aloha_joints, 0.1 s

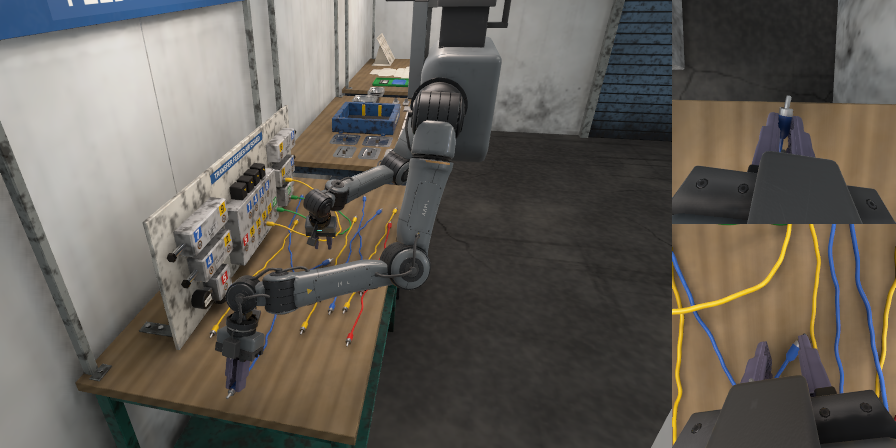R joints 18 -4 -56 81 -7 -111 143, 373 28 74, 5 -37 -93, -99 -13 0, 33. L joints 2 25 22 80 -15 -79 73, 424 624 68, 6 39 -92, 99 -15 0, 14. Torso joints 592. Base. Camera 37 1250 871, 20 -85 -49, -97 -22 -2
[0.042, 0.439, 0.388, 1.391, -0.253, -1.381, 1.275, 0.15, 0.321, -0.073, -0.977, 1.409, -0.117, -1.937, 2.487, 0.35, 0.592, 0.000, 0.000, 0.000]

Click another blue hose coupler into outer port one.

[0.042, 0.439, 0.388, 1.391, -0.254, -1.382, 1.275, 0.00, 0.321, -0.073, -0.977, 1.409, -0.117, -1.937, 2.487, 0.35, 0.592, 0.000, 0.000, 0.000]
